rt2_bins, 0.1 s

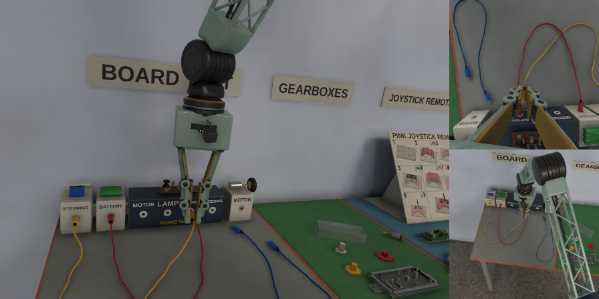R 410 -700 80, 1 0 -100, 98 -19 1, 11. Base. Camera 603 -48 416, -35 -90 -25, -94 34 11

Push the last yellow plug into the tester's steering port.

0 114 123 126 128 128 137 255 128 128 128
